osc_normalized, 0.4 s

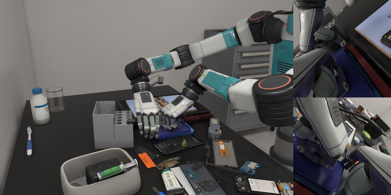R 562 -101 780, 0 -1 -100, 3 100 -1, 68, tips 15 5 123, 21 91 122, 4 85 123, -12 81 120, -28 82 106. L 484 -101 766, 0 0 -100, -100 1 0, 0, tips 18 -41 103, 20 -53 102, 7 -33 80, -8 -30 72, -17 -30 63. Camera 840 645 1198, -31 -88 -35, -94 33 0

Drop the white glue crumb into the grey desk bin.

[0.000, 0.000, 0.000, 0.000, 0.000, 0.000, -0.14, 0.000, 0.000, 0.000, 0.000, 0.000, 0.000, 0.000, 0.000, 0.000, 0.000, 0.000, 0.000, 0.000, 0.000, 0.000, 0.004, 0.004, 0.022, 0.000, 0.000, 0.000, 1.00, 0.000, 0.000, 0.000, 0.000, 0.000, 0.000, 0.000, 0.006, -0.024, 0.002, 0.008, -0.027, 0.002, -0.006, -0.016]
